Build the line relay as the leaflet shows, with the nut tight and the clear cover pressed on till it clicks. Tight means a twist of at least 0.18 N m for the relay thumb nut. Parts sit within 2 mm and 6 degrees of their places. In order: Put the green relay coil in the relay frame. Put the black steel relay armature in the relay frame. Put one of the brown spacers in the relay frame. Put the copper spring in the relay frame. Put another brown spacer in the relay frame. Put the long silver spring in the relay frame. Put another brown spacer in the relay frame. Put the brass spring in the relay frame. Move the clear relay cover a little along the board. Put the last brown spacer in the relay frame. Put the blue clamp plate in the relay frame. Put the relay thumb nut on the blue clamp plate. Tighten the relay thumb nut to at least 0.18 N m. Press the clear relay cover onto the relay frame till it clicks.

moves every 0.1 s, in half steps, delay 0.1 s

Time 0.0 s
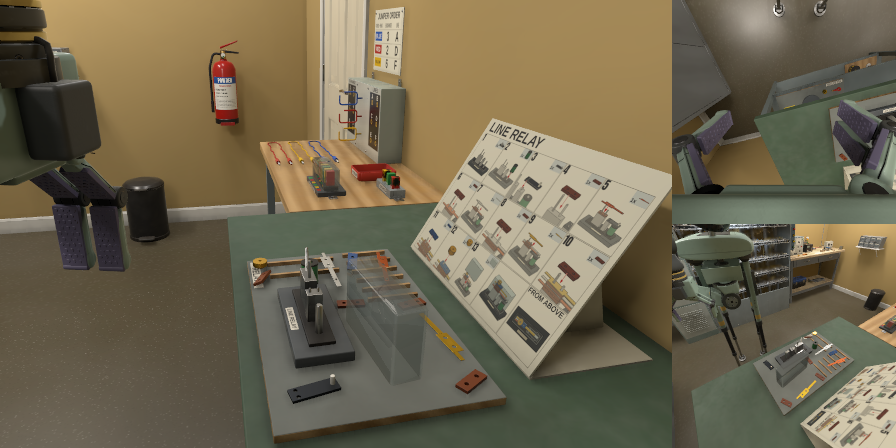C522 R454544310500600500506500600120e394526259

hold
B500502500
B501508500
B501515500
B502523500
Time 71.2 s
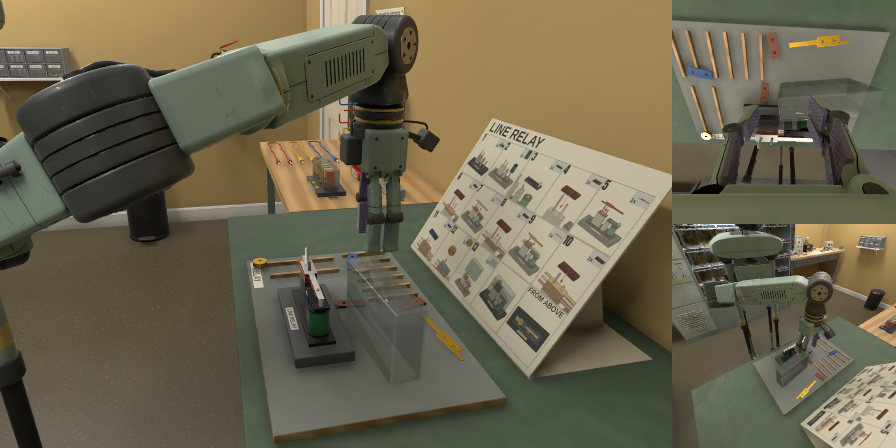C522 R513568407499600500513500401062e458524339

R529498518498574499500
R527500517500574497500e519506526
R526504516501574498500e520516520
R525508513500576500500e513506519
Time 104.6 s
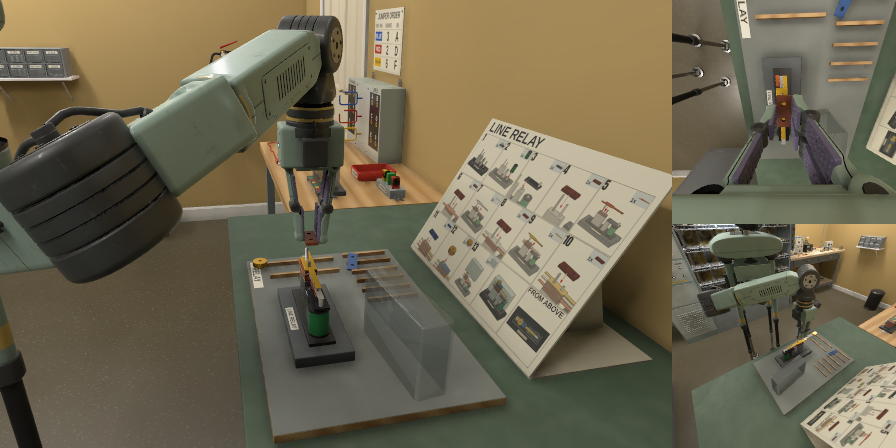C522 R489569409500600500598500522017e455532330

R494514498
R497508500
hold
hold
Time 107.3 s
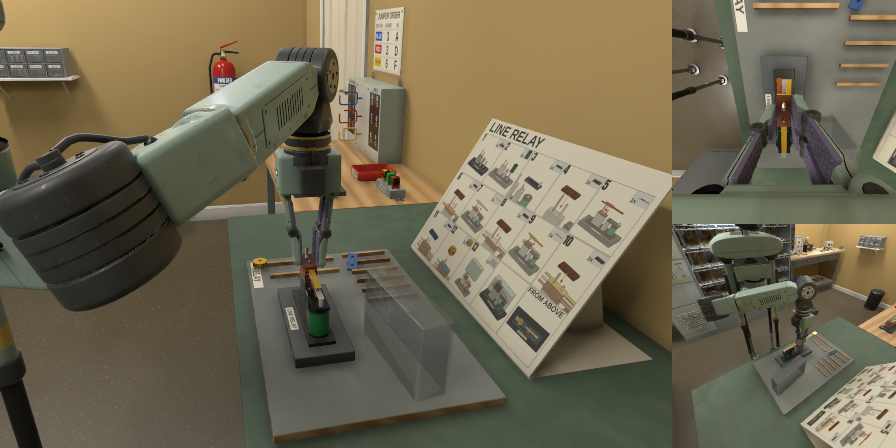C522 R489578409500600499597500522021e455536328

R500494500
R500484500
R504468508502500501512
R511454523
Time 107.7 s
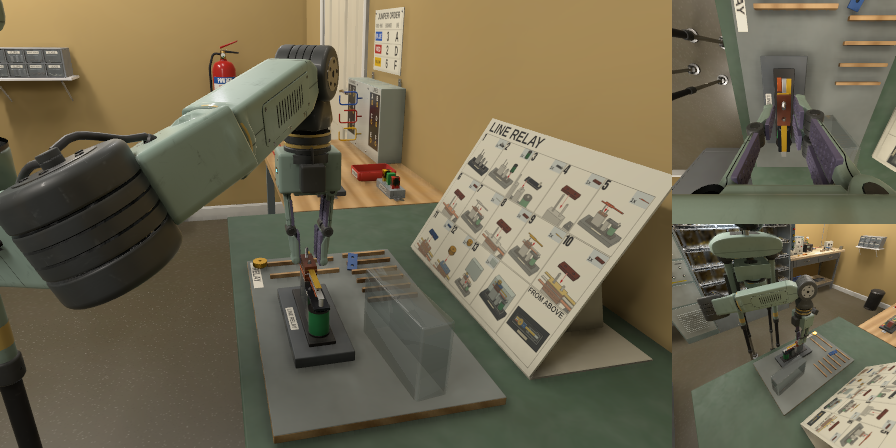C522 R489577409500600499598500522024e455535328

R522468548508506503500
R536502577518516506500
R544532596523522509500
R548544601525522510500
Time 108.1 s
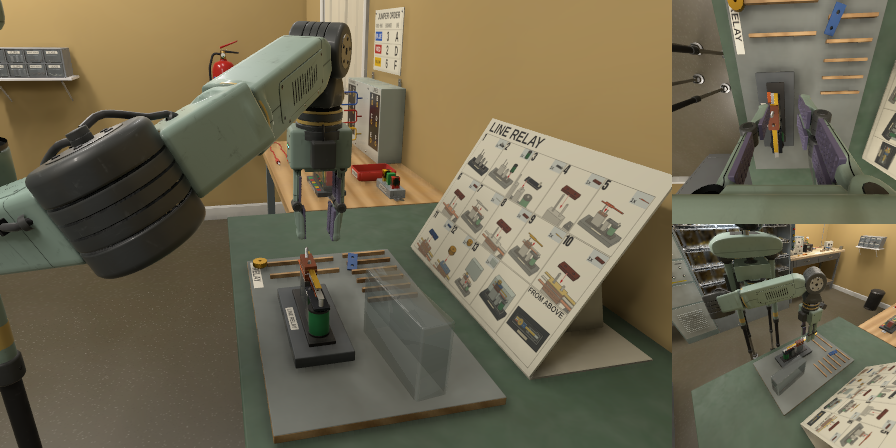C522 R493571418498600506598501517036e460534335

R548544601523520509500
R548546601522520511500
R540550588520518510500
R529558565515514506500
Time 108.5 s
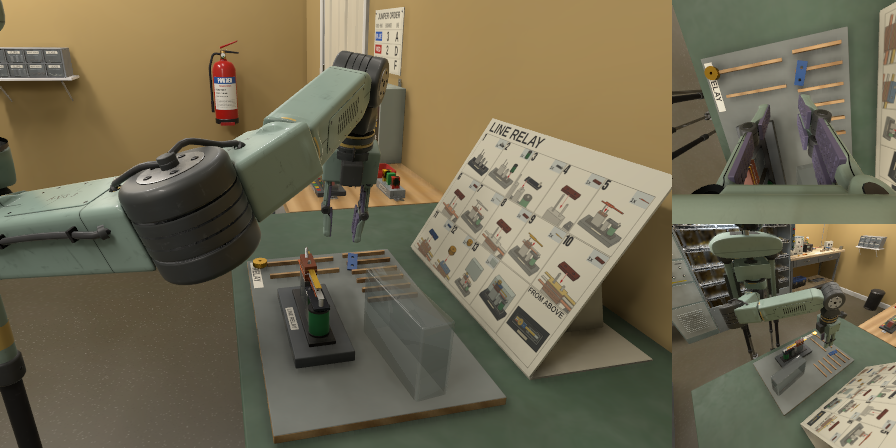C522 R503580439491597522600508503036e469542347

R520556541510510503500
R510542520
R504524505
R500512500
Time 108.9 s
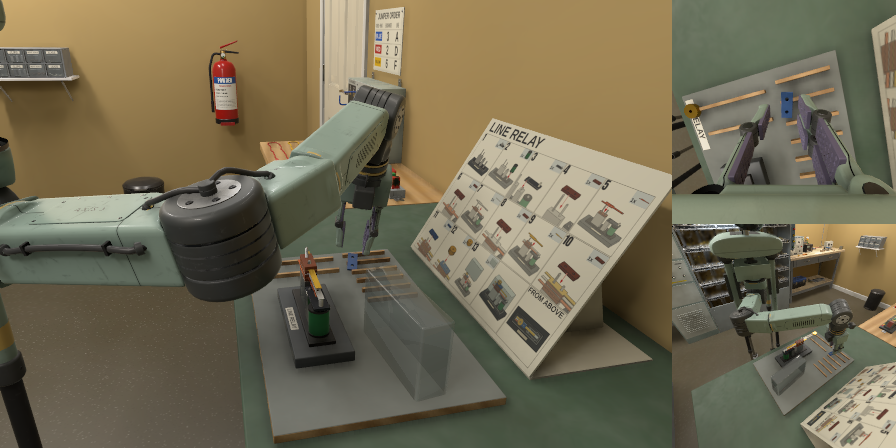C522 R507590449490595529599512497036e472549352

hold
R500502500
hold
hold
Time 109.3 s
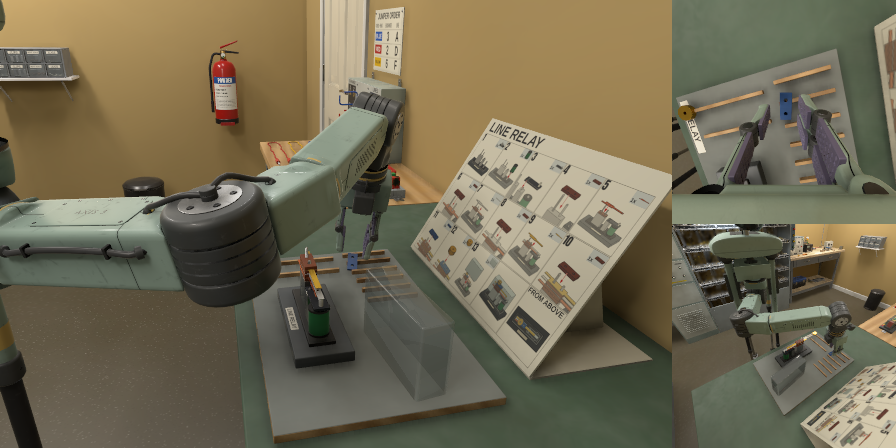C522 R507592449490595530599511497036e472550352

hold
R499510502499500494492
R499520504499502492500
R498524506499502492500
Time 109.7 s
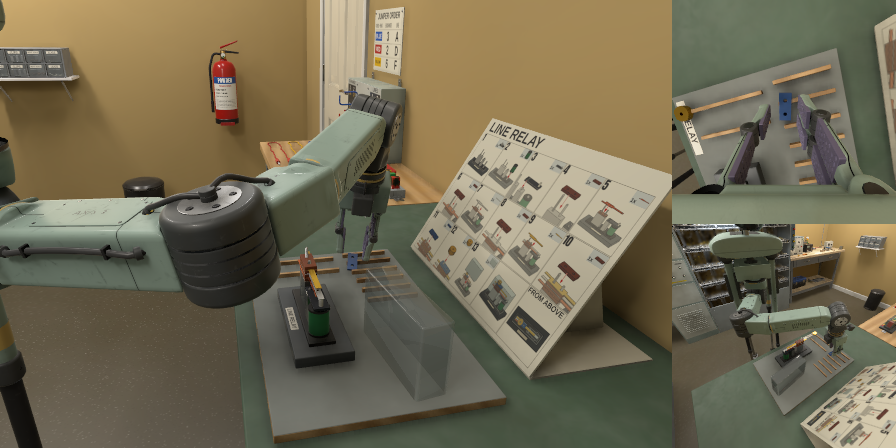C522 R507593449493595529600509497032e472550352

R498524506499500494500
R498522506
R499518504501500498500
R500510503
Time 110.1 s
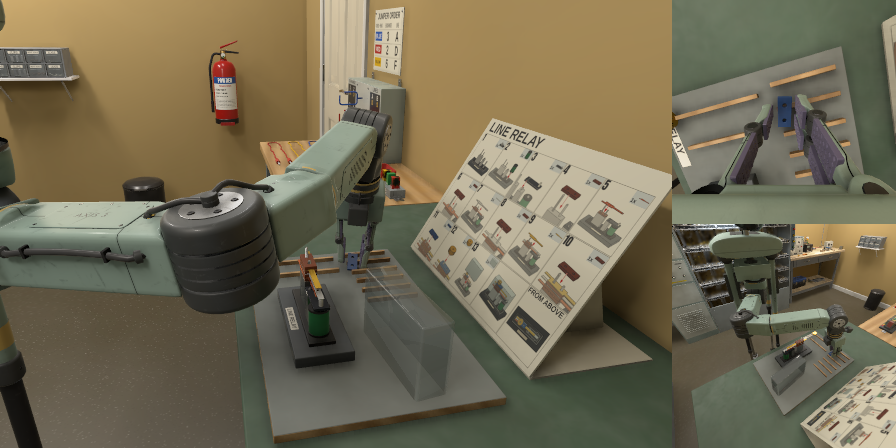C522 R507598450496596529600506496028e472551351

hold
R500502500500500500484
hold
hold
